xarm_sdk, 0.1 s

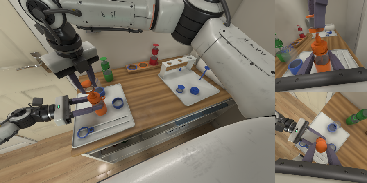R 466 75 1065, 17 10 -98, 50 -86 0, 40. L 468 73 950, 14 -95 -27, -99 -15 0, 56. Base. Head -20 49. Camera 143 -27 1342, 62 -23 -75, -34 -94 0
right.set_servo_cartesian([465.7, 75.3, 1065.0, -179.9, -11.2, 30.2])
right.set_gripper_position(267)
left.set_servo_cartesian([468.1, 73.0, 949.7, -180.0, -74.4, -81.7])
left.set_gripper_position(375)
base.move(0.0, 0.0, 0.0)
head.move(-20.1, 48.7)

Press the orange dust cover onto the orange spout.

right.set_servo_cartesian([465.0, 75.0, 1064.9, -179.9, -11.2, 30.2])
right.set_gripper_position(223)
left.set_servo_cartesian([468.1, 72.9, 949.6, -180.3, -74.3, -81.4])
left.set_gripper_position(310)
base.move(0.0, 0.1, 0.0)
